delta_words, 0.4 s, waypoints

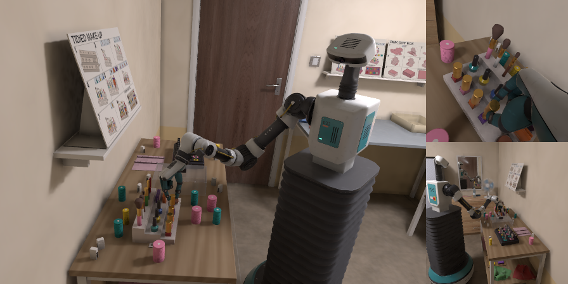R -106 652 980, 12 96 -24, -86 -2 -51, 8, tips 15 30 125, 15 60 126, 6 45 65, -10 42 57, -22 41 52. Base. Camera 751, 3 39 92, 100 -8 0

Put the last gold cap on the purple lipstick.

R down 11 tipaway 0 close 8t501509498i501491498m500500500r500500500l500500500 B500501501
